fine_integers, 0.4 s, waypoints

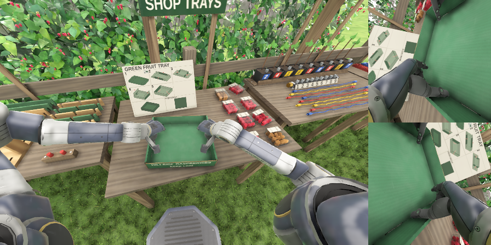R 479 -163 39, 20 -23 -95, 83 56 3, 55, tips 42 5 125, 15 106 124, 6 44 74, -10 40 66, -22 39 59. L 502 102 36, 23 20 -95, -71 70 -2, 57, tips 41 -2 124, 15 -105 124, 6 -43 74, -10 -40 66, -22 -39 60. Base. Head -6 49. Camera 111 -8 579, 66 -7 -75, -10 -100 0
47896,-16301,3855,13444,25131,-1654,5458,4165,522,12453,1504,10573,12362,606,4388,7400,-986,4035,6575,-2157,3918,5948,50247,10216,3609,-11024,26277,1363,5702,4091,-232,12433,1504,-10539,12375,622,-4331,7418,-973,-4045,6632,-2163,-3911,5966,0,0,0,-994,8487

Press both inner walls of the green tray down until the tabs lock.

48200,-18535,3305,12630,25186,-2216,8716,-841,-3585,10506,1470,10572,12406,605,4383,7397,-988,4030,6566,-2144,3920,6008,51005,12650,3082,-10278,26175,1868,9027,-815,3749,10353,1501,-10506,12387,623,-4323,7418,-975,-4042,6628,-2109,-3903,5892,7,8,0,-1005,8480
